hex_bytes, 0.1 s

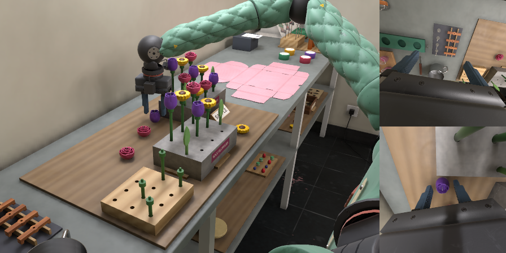R -114 517 1081, 0 100 0, 96 -1 -27, 51. L -425 285 549, 0 100 0, 58 0 82, 110. Camera 565, 0 47 88, 100 0 0

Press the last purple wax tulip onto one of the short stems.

804801835800800800891807803804800800800000
